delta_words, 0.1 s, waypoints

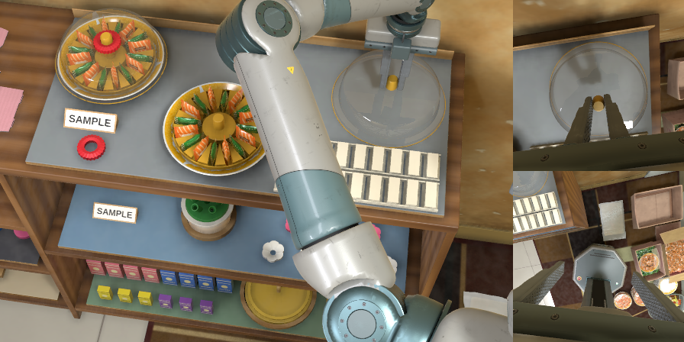R 427 1068 575, 0 100 0, 88 0 -47, 128. L 248 1319 983, 0 100 0, 99 0 -15, 22. Base. Camera 2213, -1 86 51, 100 1 0

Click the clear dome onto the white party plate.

R right 1 tipaway 0 L up 1 near 1 tipaway 0 close 5 B500500500
